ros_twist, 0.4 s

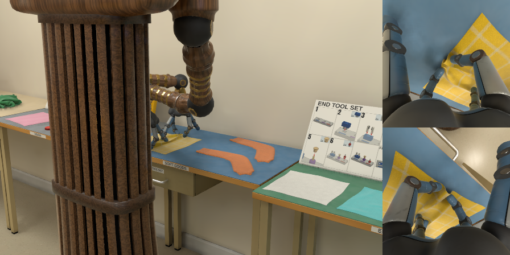R 458 327 149, 0 -1 -100, 13 99 -1, 24, tips 0 -28 174, 135 0 166, 0 15 170, -129 0 171. L 729 327 150, 0 -1 -100, -12 -99 1, 29, tips 0 26 175, 133 0 169, 0 -22 173, -131 0 169. Base. Camera -1061 -1096 795, 77 58 -26, 60 -80 0

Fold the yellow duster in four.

right_twist: {linear: {x: 0.000, y: 0.000, z: 0.000}, angular: {x: 0.00, y: 0.00, z: 0.00}}
right_gripper: {position: 0.012}
right_thumb: {thumb_x: 0.000, thumb_y: 0.008, thumb_z: -0.001}
right_index: {index_x: -0.025, index_y: 0.000, index_z: 0.015}
right_middle: {middle_x: 0.000, middle_y: -0.007, middle_z: 0.001}
right_ring: {ring_x: 0.004, ring_y: 0.000, ring_z: 0.004}
left_twist: {linear: {x: 0.000, y: -0.001, z: -0.002}, angular: {x: 0.00, y: -0.01, z: 0.00}}
left_gripper: {position: 0.008}
left_thumb: {thumb_x: 0.000, thumb_y: -0.009, thumb_z: -0.002}
left_index: {index_x: -0.010, index_y: 0.000, index_z: 0.008}
left_middle: {middle_x: 0.000, middle_y: 0.009, middle_z: -0.003}
left_ring: {ring_x: 0.019, ring_y: 0.000, ring_z: 0.010}
cmd_vel: {linear: {x: 0.000, y: 0.000}, angular: {z: 0.000}}
